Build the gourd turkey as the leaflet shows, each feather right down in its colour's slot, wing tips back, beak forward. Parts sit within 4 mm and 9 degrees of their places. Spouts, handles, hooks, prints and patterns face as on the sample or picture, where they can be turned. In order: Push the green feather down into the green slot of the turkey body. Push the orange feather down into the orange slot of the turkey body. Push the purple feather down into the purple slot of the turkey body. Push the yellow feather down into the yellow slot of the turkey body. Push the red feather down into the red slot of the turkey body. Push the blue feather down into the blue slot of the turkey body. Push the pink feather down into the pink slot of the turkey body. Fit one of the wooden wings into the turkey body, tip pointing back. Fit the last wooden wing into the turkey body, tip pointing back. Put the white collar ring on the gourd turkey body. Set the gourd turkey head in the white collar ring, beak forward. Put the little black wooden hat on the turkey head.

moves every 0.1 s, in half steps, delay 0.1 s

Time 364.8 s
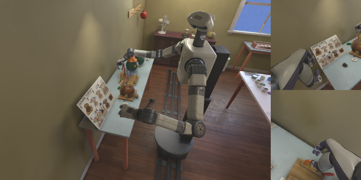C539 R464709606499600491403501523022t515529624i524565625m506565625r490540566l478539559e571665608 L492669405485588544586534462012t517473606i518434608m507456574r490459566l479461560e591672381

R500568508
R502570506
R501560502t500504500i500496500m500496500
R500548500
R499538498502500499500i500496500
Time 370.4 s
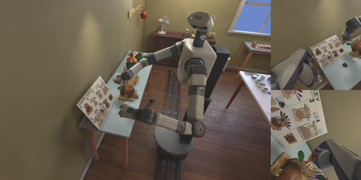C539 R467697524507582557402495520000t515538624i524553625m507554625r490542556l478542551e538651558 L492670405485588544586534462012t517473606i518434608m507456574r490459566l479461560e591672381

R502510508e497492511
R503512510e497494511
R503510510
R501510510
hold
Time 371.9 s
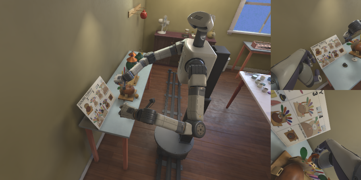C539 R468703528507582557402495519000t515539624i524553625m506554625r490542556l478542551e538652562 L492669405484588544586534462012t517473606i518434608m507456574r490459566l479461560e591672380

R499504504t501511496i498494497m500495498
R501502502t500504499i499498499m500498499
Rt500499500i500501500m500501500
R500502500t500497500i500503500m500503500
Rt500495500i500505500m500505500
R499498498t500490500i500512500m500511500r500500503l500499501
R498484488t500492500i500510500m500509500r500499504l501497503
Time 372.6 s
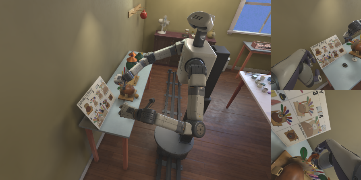C539 R468703528507582557402495520006t515535624i524556625m506557625r490542556l478542551e538652562 L492669405485588544586534462012t517473606i518434608m507456574r490459566l479461560e591672381

R495468476498500501500t500495500i500506500r500498507l500499504
R493446471494500502500t500499500r500499504l500499503
R495432483490500501500r500500504l500500502
R506444532482500501500r500500502l501500502e501482565
R516470585474502504500r500500502e520498619
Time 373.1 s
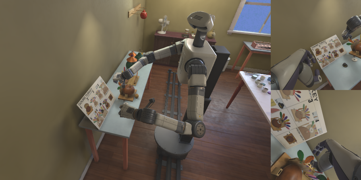C539 R467694524507584555402495520023t515528624i524565625m506566625r490541563l478540556e537648560 L492669405485588544586534462012t517473606i518434608m507456574r490459566l479461560e591672380

R525504620470502505500r500500502l501500502e544516648
R526524626472502504500l500500502e558524641
R528534625476500503500e569524629
R529534621478500503500r500499501e575518621
R529534621478500503500l500500501e582512611
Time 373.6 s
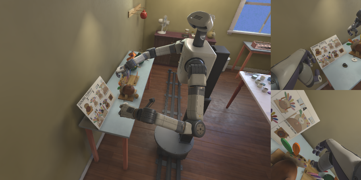C539 R471693544505593537402496521023t515528624i524565625m506566625r490541565l479540558e546651590 L492669405484588544586534462012t517473606i518434608m507456574r490459566l479461560e591672381

R528536623476502503500e586506603
R526536626476502503500e590500596
R527536621476502503500e589494585
R527536621476502503500e591488577
R527536621476500503500
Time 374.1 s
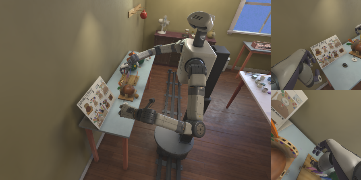C539 R477702573502598519403498522023t515528624i524565625m506566625r490540566l478540559e566652614 L492669405484588544586534462012t517473606i518434608m507456574r490459566l479461560e591672381

R528536623476500503500
R526540620476500505500
R524550604478502505500
R519564582480502504500
R511568549486500502500
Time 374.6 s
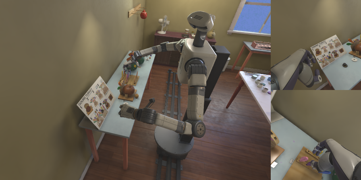C539 R484711601500600500403500523023t515528624i524565625m506566625r490540566l478540559e585649627 L492669405484588544586534462012t517473606i518434608m507456574r490459566l479461560e591672381

R504566520t500504500i500496500m500496500
R501556502
R501548497t500504500i500496500m500496500
R500528500t500503500i499499500m500499500
Rt500501500i500499500m500499500
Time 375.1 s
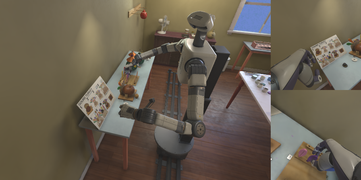C539 R485727609498600492403500523015t515532624i524562625m506562625r490540566l478540559e587653626 L492669405485588544586534462012t517473606i518434608m507456574r490459566l479461560e591672381

Rt500504499i500498500m500498500r500500499
Rt500499500i500501500m500501500r500501500
Rt500505499i500498500m500498500r500500499
R500500500t500498500i500501500m500500501r500500501
Rt500503500i500496500m500496500
Rt500502501i500496500m500495500
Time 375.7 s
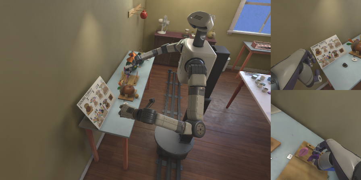C539 R485728609498600492403500523010t515535624i524560625m506560625r490540566l478540559e587654625 L492669405485588544586534462012t517473606i518434608m507456574r490459566l479461560e591672381

Rt500502501m500494500
Rt500503500i500495500m500495500
Rt500504500i500496500m500495500
Rt499500500i500495500m500499500
Rt500504499i499499499m500498499r500500499
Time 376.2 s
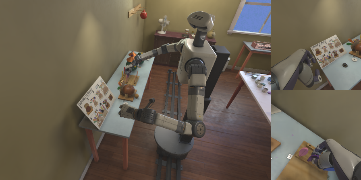C539 R485728609498600492403500523003t515537625i524555626m507554626r490540567l478540559e587654625 L492669405484588544586534462012t517473606i518434608m507456574r490459566l479461560e591672381

Rt501510496i499497498m499496497r500500498l501500498
Rt502517494i498496498m499493496r500500497
Ri499494497m499493496r500500497l501500497
R500498500i498493497r500500497
R500484500i499492497r500500497l501500498e500488506
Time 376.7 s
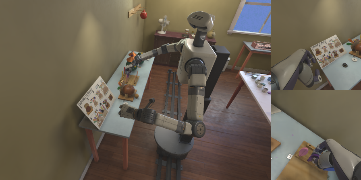C539 R485728609498600492403500523000t516539624i523554625m506553625r490540563l479540557e587654625 L492669405485588544586534462012t517473606i518434608m507456574r490459566l479461560e591672381

R500470500m500493497r500500497l501500498e501480510
R500454500r500500497l500500498
R502446499502500499500
R500422500504500499500m499492496r500501497l500500498
R497404497506500498500
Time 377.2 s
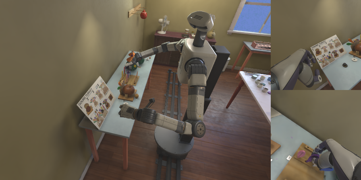C539 R485719609498600493403500523000t516538624i524554625m507554625r490540560l479540554e587650628 L492669405484588544586534462012t517473606i518434608m507456574r490459566l479461560e591672381

R494388487508500498500
R493388471508500498500r500501498l500501498
R488398447510500499500
R483412426512500498500
R478438402511498496500r499501499l500501499e435496474
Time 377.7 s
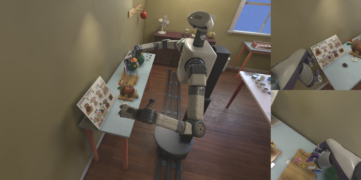C539 R484694602499600499403499524000t515538624i524554625m506553625r490541556l478541551e586642630 L492669405484588544586534462012t517473606i518434608m507456574r490459566l479461560e591672381

R474458389511498496500
R474474380512500498500
R473480379514500498500
R474482380512500498500
R474482380512498498500e414506426
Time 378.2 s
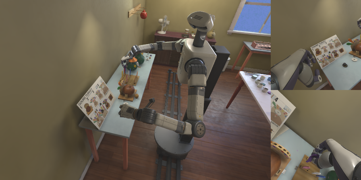C539 R478686576501600510403499523000t515538624i524554625m506553625r490542556l478542551e569644620 L492669405485588544586534462012t517473606i518434608m507456574r490459566l479461560e591672380

R474482380512500498500e416500419
R474482380514500498500e418496412
R474484380512500498500e422494405
R474490380512498498500
R476508394512498498500
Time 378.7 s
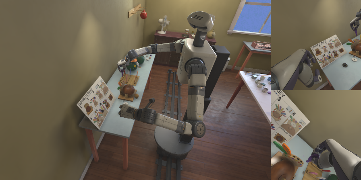C539 R472681548502598519403498523000t515538624i524554625m506553625r490542556l478542551e549645601 L492669405485589544586534462012t517473606i518434608m507456574r490459566l479461560e591672381

R482532414512500498500
R490544453508500500500
R497540484
R501526504
hold
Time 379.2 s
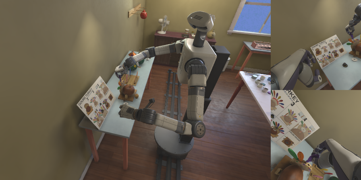C539 R469688535503596526402497522000t515538624i524554625m506553625r490542556l478542551e541647584 L492670405485588544586534462012t517473606i518434608m507456574r490459566l479461560e591672381

hold
hold
hold
R500500500
R500502500499498498500
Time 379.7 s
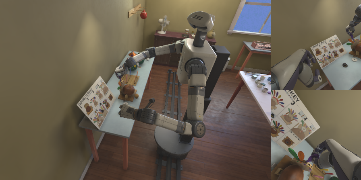C539 R469689535503597526402497522000t515538624i524554625m506553625r490542556l478542551e542647585 L492669405485588544586534462012t517473606i518434608m507456574r490459566l479461560e591672381

R499504498500496494500
R497506499500496494500
R498506501
R501508502
R501508504
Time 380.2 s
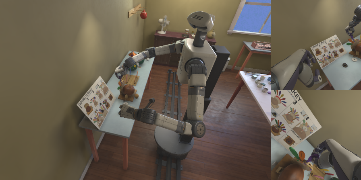C539 R469690535505596526402500520000t515538624i524554625m506553625r490542556l478542551e542647584 L492669405485588544586534462012t517473606i518434608m507456574r490459566l479461560e591672381

R501510504
R502512506
R502514506
R502514506
R501512504
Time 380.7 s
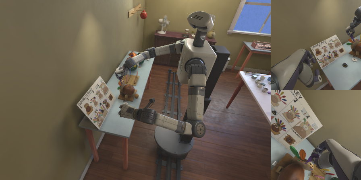C539 R470693536505596526402500520000t515538624i524554625m506553625r490542556l478542551e542649585 L492669405484588544586534462012t517473606i518434608m507456574r490459566l479461560e591672381

R501508502
hold
hold
hold
R501508502e499496504
R502514506
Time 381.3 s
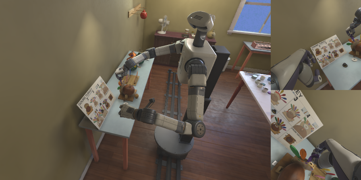C539 R470694536505596526402500520000t515538624i524554625m506553625r490542556l478542551e543649585 L492669405485588544586534462012t517473606i518434608m507456574r490459566l479461560e591672381

R502520508
R502518508
R501514504
hold
R501506502499500498500
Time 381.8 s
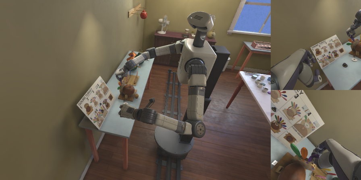C539 R470697537505596526402500520000t515538624i524554625m506553625r490542556l478542551e543650586 L492669405484588544586534462012t517473606i518434608m507456574r490459566l479461560e591672380

hold
hold
R501504502t500508498i499496499m500497499
R501502502t499500500i500499500m500500501
R500502500t500498500i500502500m500502500
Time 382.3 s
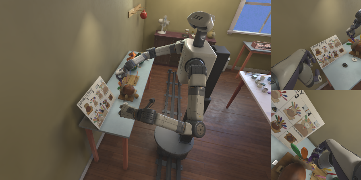C539 R470697537506596526402500520001t515538624i524554625m506553625r490542556l478542551e543650586 L492669405484588544586534462012t517473606i518434608m507456574r490459566l479461560e591672380

Rt500496500i500504500m500504500
R500502500t500491500i501511501m500512500r500499502l500499501
R499496498t500490500i500510500m500511500r500499506l501498505
R498480492t500494500r500499505l500499504
R496462489t500499500m500502500l501498504
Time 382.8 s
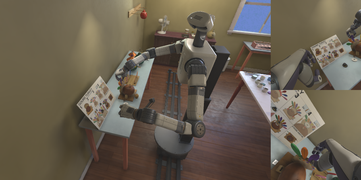C539 R470697537506596526402501520021t515528625i525564626m506565625r490541559l478540553e543650586 L492669405485588544586534462012t517473606i518434608m507456574r490459566l479461560e591672380

R494440487t500501500r500500502l501499504
R495428497r500500502l501499504
R495442537r500500502l500501503
R496470581500502500500r500500502l500500502e520480559
R497508614r500500502l500500501e539494578
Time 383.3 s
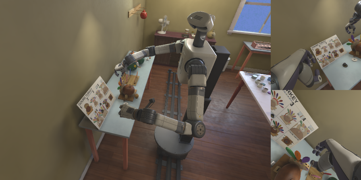C539 R469684539506596526402500520022t515528624i524566625m506565625r490541563l478539559e541645586 L492670405484588544586534462012t517473606i518434608m507456574r490459566l479461560e591672380

R497532620r500500502e544500576
R499548620500502500500
R498548616r500500501
R500548615500502500500
R500548615
